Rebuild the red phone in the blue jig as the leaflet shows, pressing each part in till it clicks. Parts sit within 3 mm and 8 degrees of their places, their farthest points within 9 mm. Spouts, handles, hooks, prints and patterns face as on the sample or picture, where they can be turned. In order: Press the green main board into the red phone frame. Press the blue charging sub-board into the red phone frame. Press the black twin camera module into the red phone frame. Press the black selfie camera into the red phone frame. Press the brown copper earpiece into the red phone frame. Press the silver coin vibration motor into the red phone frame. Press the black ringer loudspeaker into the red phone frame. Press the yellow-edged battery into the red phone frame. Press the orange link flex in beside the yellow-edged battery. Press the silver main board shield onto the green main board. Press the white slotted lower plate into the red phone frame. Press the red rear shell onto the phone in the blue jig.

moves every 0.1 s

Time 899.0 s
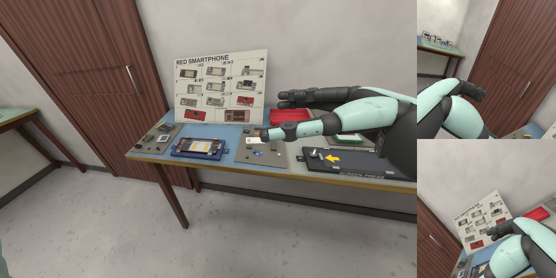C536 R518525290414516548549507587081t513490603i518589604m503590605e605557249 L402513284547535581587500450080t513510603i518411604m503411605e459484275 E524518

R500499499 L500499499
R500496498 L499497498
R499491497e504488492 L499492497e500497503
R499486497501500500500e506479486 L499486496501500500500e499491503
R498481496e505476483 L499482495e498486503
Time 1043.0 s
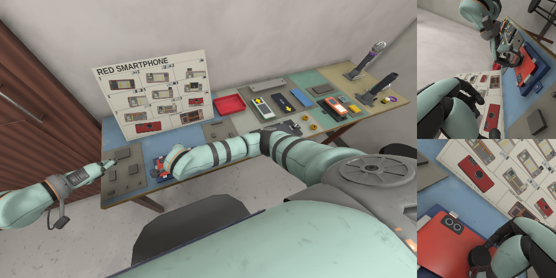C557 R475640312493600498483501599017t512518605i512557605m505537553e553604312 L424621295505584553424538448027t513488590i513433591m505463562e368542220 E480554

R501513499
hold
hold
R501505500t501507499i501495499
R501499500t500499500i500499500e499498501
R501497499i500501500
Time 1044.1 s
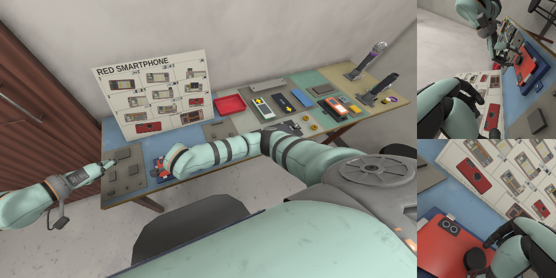C557 R476636311494600497483502598028t512511605i512566605m505537555e553604311 L424621294505585553424538447027t513488590i513433591m505463562e369542219 E480554

R520477508500497500500t501485500i500517501m500499506
R533478514501495500500m500500505e535483514
R540480516501494500500m500500504e544477515
R542483517500494500500e549475510
R542485517500494500500e551473504
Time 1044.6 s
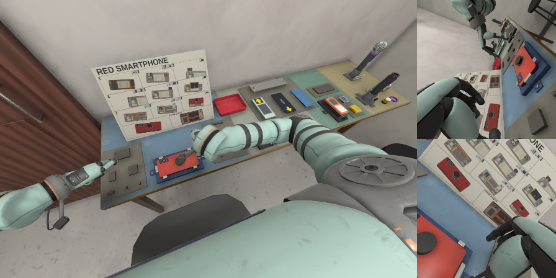C558 R495626319494600497473501596048t513498605i512580606m505536562e573595316 L424620294505585553424538448027t513488590i513433591m505463562e369542219 E480554

R540486516500494500500e550471500
R533489513500495500500e542474496
R524492510501496500500
R513495505
R504498501
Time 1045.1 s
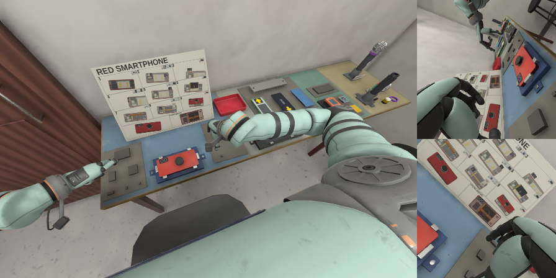C557 R508622325493600498466500594048t513498605i512580606m505536562e593583315 L424620294505585553424538447027t513488590i513433591m505463562e368542219 E480554

hold
hold
hold
R501499499
hold
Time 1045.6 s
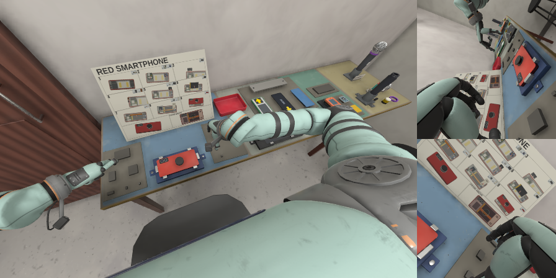C557 R508622325494600498466500594048t513498605i512580606m505536562e593583315 L424621294505585553424538447027t513488590i513433591m505463562e369542219 E480554

hold
hold
hold
hold
hold
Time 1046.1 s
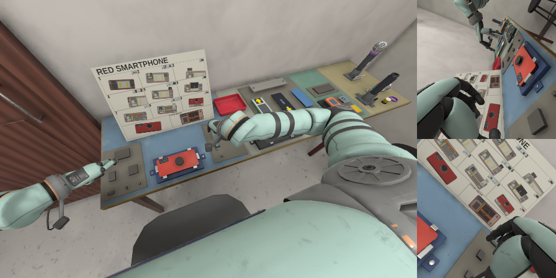C557 R508622325494600498466500594048t513498605i512580606m505536562e593583315 L424621294505585553424538447027t513488590i513433591m505463562e369542219 E480554

done
